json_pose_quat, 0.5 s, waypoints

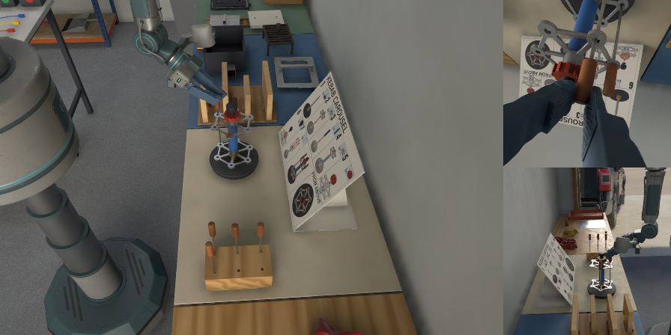R 589 -62 255, 58 -50 -64, 66 75 1, 14. Base. Camera 281 -894 944, 29 59 -75, 90 -44 1
{"arm": {"position": [0.589, -0.062, 0.255], "rotation": [0.399, 0.322, 0.847, -0.143], "gripper": 0.014}, "base": [0.000, 0.000, 0.000]}

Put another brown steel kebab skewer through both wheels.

{"arm": {"position": [0.588, -0.059, 0.244], "rotation": [0.402, 0.322, 0.845, -0.143], "gripper": 0.000}}
